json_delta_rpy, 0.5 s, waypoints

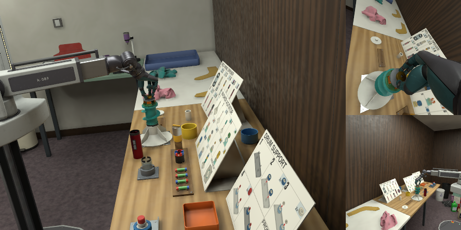R 520 461 1000, 0 0 -100, 34 94 0, 21, tips 14 28 122, 24 64 123, 6 64 123, -8 28 65, -17 31 57. Base. Camera 1253 -1065 1555, -35 86 -37, 94 33 -10

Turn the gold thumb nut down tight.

{"arm": {"position": {"x": -0.5, "y": -0.1, "z": -0.3}, "rotation": {"roll": 0.1, "pitch": -0.2, "yaw": -26.0}, "grip": 0.06, "thumb": {"thumb_x": 4.0, "thumb_y": 30.5, "thumb_z": -13.5}, "index": {"index_x": -2.2, "index_y": -13.9, "index_z": -4.0}, "middle": {"middle_x": -0.6, "middle_y": -17.0, "middle_z": -7.5}, "ring": {"ring_x": -0.1, "ring_y": 0.2, "ring_z": -2.0}, "little": {"little_x": 0.3, "little_y": 0.6, "little_z": 0.2}}}
